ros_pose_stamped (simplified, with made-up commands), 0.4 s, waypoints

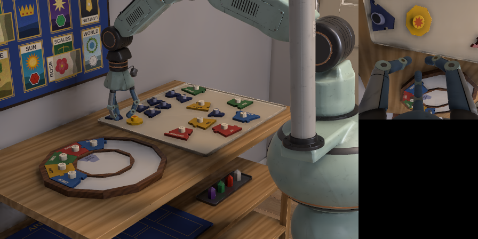R 631 61 65, 1 1 -100, -95 31 0, 33, tips 0 -25 147, 21 12 146, -22 13 146. Base. Camera -551 1220 707, 58 -72 -37, -78 -63 -1
pose: {position: {x: 0.6307, y: 0.0615, z: 0.0653}, orientation: {x: -0.588, y: 0.809, z: 0.000, w: 0.004}}
gripper: {position: 0.0335}
thumb: {thumb_x: 0.0000, thumb_y: -0.0247, thumb_z: 0.1466}
index: {index_x: 0.0212, index_y: 0.0122, index_z: 0.1461}
middle: {middle_x: -0.0217, middle_y: 0.0125, middle_z: 0.1464}
base: {forward: 0.0000, left: 0.0000, turn_left: 0.000}

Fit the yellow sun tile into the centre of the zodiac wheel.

pose: {position: {x: 0.6463, y: -0.0148, z: 0.0525}, orientation: {x: -0.558, y: 0.830, z: 0.000, w: 0.002}}
gripper: {position: 0.0337}
thumb: {thumb_x: 0.0000, thumb_y: -0.0247, thumb_z: 0.1458}
index: {index_x: 0.0212, index_y: 0.0120, index_z: 0.1461}
middle: {middle_x: -0.0212, middle_y: 0.0123, middle_z: 0.1457}
base: {forward: -0.0003, left: 0.0001, turn_left: 0.000}
